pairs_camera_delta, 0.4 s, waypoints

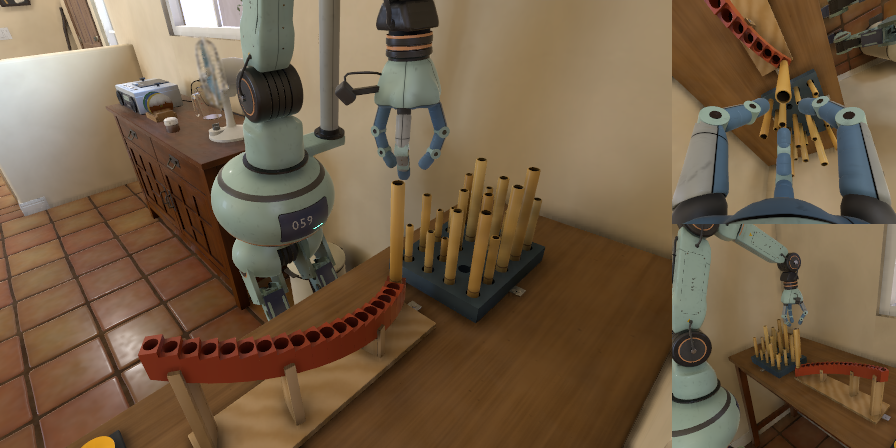R 107 -93 575, 8 85 52, 28 -52 81, 39, tips 0 -27 146, 24 14 146, -24 14 147. Base. Camera 520, -7 -85 -52

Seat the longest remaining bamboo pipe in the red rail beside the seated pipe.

position x=+147 y=-37 z=+34 rotation rx=+0.0 ry=-2.9 rz=-0.9 grip=+1 thumb thumb_x=+0 thumb_y=+0 thumb_z=+0 index index_x=+0 index_y=+0 index_z=+0 middle middle_x=+0 middle_y=+0 middle_z=+0 | base forward=+0 left=+0 turn_left=+0.0
